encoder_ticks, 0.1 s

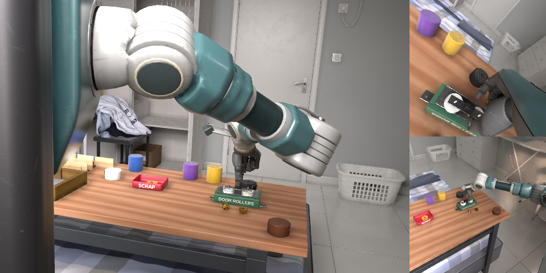R joints 38 57 -41 81 37 -55 43, 627 -416 77, 7 -2 -100, 94 -35 7, 21, tips 15 22 124, 15 72 125, 7 43 73, -10 40 66, -22 40 58. Torso joints 715. Camera -478 -177 432, 97 -11 -20, -10 -99 6
2476,2692,1580,2973,2475,1427,2536,21,15,22,124,15,72,125,7,43,73,-10,40,66,-22,40,58,715

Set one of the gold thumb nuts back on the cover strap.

2436,2759,1598,3062,2510,1404,2558,21,15,22,124,15,72,125,7,43,74,-10,40,66,-22,40,58,715
